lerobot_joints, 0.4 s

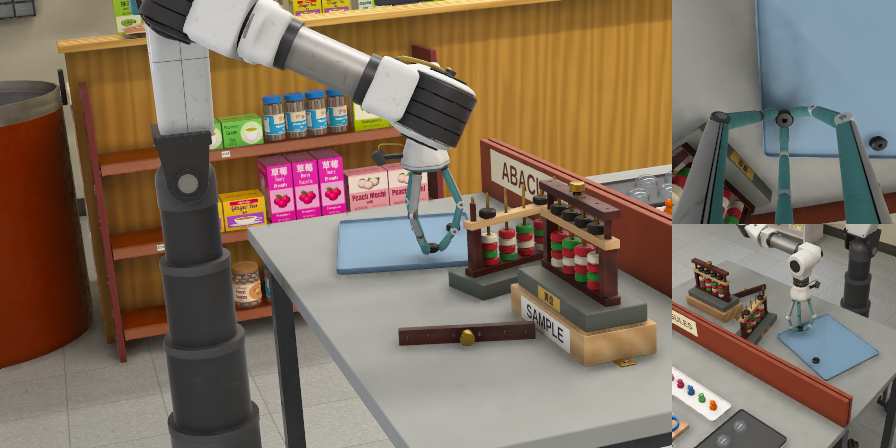R joints 62 25 -92 116 60 -89 43, 426 20 882, 0 0 -100, 66 75 0, 22, tips 0 -16 199, 15 9 199, -16 10 200. Torso joints 484. Base. Camera -75 -1769 1468, 18 95 -28, 98 -20 -8
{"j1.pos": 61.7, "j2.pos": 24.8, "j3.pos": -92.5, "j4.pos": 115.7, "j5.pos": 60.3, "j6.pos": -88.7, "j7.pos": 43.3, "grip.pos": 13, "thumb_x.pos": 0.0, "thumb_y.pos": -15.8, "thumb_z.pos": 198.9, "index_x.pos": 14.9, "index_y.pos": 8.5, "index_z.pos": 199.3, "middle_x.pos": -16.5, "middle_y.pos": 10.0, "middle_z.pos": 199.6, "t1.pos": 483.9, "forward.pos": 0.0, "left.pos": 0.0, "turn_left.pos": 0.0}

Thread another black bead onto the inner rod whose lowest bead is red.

{"j1.pos": 68.6, "j2.pos": 29.0, "j3.pos": -85.7, "j4.pos": 120.0, "j5.pos": 70.4, "j6.pos": -94.1, "j7.pos": 41.0, "grip.pos": 4, "thumb_x.pos": 0.0, "thumb_y.pos": -2.4, "thumb_z.pos": 194.2, "index_x.pos": -2.1, "index_y.pos": -0.8, "index_z.pos": 192.4, "middle_x.pos": 0.8, "middle_y.pos": -1.5, "middle_z.pos": 192.6, "t1.pos": 484.1, "forward.pos": 0.1, "left.pos": -0.2, "turn_left.pos": 0.0}
